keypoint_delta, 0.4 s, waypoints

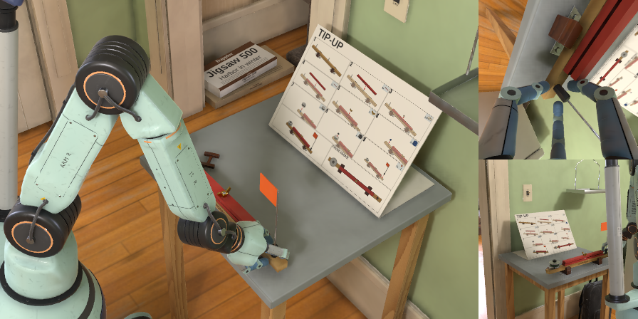R 73 1210 1006, 54 75 39, 61 -67 43, 35, tips 0 -24 146, 23 12 146, -23 13 146. Base. Camera 1274, 0 68 73, 100 0 0

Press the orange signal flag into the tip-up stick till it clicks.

R487482490t500500500i500501501m500500501
